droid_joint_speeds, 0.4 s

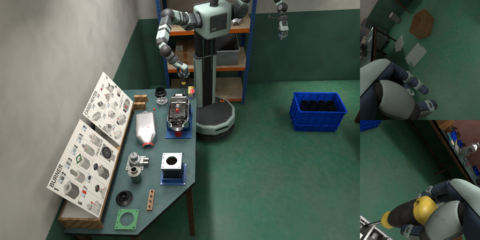R joints 141 44 -15 68 -30 -58 -75, 518 -459 1116, 5 -4 -100, 53 85 -1, 22, tips 12 20 104, 20 58 106, 5 52 104, -8 36 47. L joints 170 20 -24 121 -13 -16 -42, 454 328 1151, -1 1 -100, -95 30 1, 5, tips 13 -26 104, 13 -52 106, 5 -36 63, -9 -34 56. Torso joints 821. Base. Camera 1854 -952 2060, -70 23 -68, 38 92 -7

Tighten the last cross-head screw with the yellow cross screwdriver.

[-0.12, 0.05, 0.12, -0.16, -0.08, -0.21, -0.07, 0.91, 0.000, 0.000, 0.000, 0.000, 0.000, 0.000, 0.000, 0.000, 0.000, 0.000, 0.000, 0.000, 0.01, 0.00, 0.00, 0.01, 0.00, 0.00, 0.00, 0.93, 0.000, 0.000, 0.000, 0.000, 0.000, 0.000, 0.000, 0.000, 0.000, 0.000, 0.000, 0.000, 0.000, 0.000, 0.000, 0.000]
